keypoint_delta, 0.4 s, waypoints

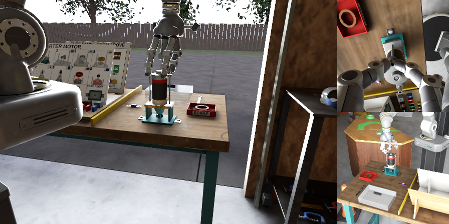R 7 122 813, 0 100 0, -48 0 -88, 5, tips 0 -16 175, 30 95 176, 0 13 178, -30 95 176. Base. Camera 329, 0 34 94, 100 -1 0

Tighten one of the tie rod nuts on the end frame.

R501497500495501509504501490t500496500i500500500m500504500r500500500
